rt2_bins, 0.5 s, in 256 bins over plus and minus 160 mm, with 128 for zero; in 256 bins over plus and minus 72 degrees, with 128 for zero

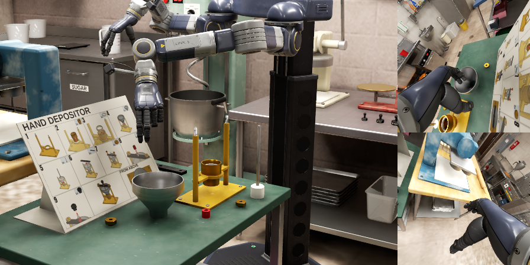R 483 -239 1125, 0 0 -100, 100 0 0, 96, tips 15 -12 123, 21 106 124, 4 106 125, -13 107 122, -28 104 102. L 641 363 979, 0 0 -100, -33 -95 0, 57, tips 15 -12 125, 24 -85 125, 6 -83 125, -10 -40 66, -21 -39 59. Base. Camera 1233 1873 1419, -44 -86 -26, -89 45 0

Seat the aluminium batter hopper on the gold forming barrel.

0 128 128 128 128 128 128 0 128 128 128 128 128 128 128 128 128 128 128 128 128 128 128 147 185 107 128 127 101 183 128 120 128 128 139 128 128 137 128 128 128 128 128 128 128 128 128 128
